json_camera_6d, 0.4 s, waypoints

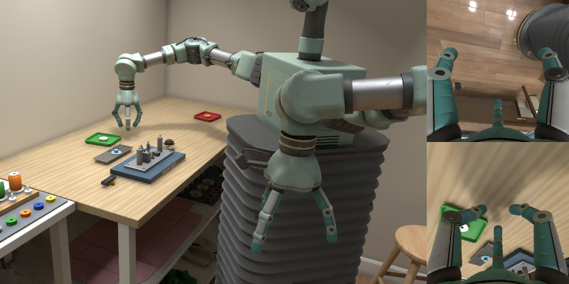R -345 -69 1563, -6 93 35, 95 16 -25, 46, tips 0 -31 147, 27 16 146, -27 16 147. L 128 153 695, -6 93 35, -29 -35 89, 142, tips 0 82 147, 71 -41 147, -71 -41 147. Base. Camera 555, 6 -93 -35
{"right": {"position": [-0.345, -0.069, 1.563], "rotation": [0.293, -0.323, 0.900, 0.954, 0.157, -0.254], "gripper": 0.046, "thumb": [0.000, -0.031, 0.147], "index": [0.027, 0.016, 0.146], "middle": [-0.027, 0.016, 0.147]}, "left": {"position": [0.128, 0.153, 0.695], "rotation": [-0.955, 0.048, -0.292, -0.290, -0.354, 0.889], "gripper": 0.142, "thumb": [0.000, 0.082, 0.147], "index": [0.071, -0.041, 0.147], "middle": [-0.071, -0.041, 0.147]}, "base": [0.000, 0.000, 0.000]}

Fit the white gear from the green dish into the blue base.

{"right": {"position": [-0.423, -0.037, 1.494], "rotation": [0.264, -0.327, 0.907, 0.963, 0.150, -0.226], "gripper": 0.047, "thumb": [0.000, -0.030, 0.146], "index": [0.027, 0.016, 0.146], "middle": [-0.027, 0.016, 0.147]}, "left": {"position": [0.128, 0.153, 0.694], "rotation": [-0.955, 0.048, -0.292, -0.289, -0.355, 0.889], "gripper": 0.142, "thumb": [0.000, 0.082, 0.147], "index": [0.071, -0.041, 0.147], "middle": [-0.071, -0.041, 0.147]}, "base": [0.000, 0.000, 0.000]}
